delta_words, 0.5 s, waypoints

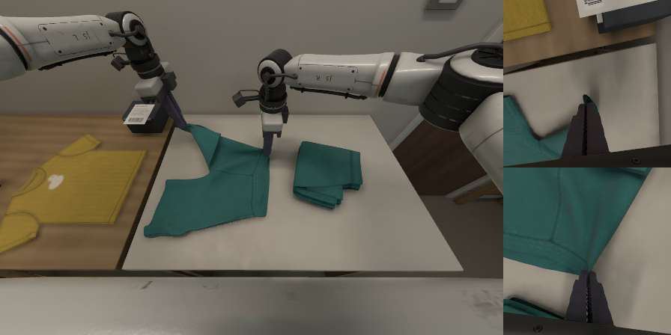R 51 442 390, 0 100 0, -1 0 100, 3. L -237 394 465, 14 99 -1, 6 0 100, 2. Base. Head 0 54. Camera 1290, 0 81 58, 100 0 0

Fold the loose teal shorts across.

R up 5 near 1 tipaway 0 close 3 L left 1 up 6 near 5 tipaway 1 cw 5 tipleft 1 close 2 E500500
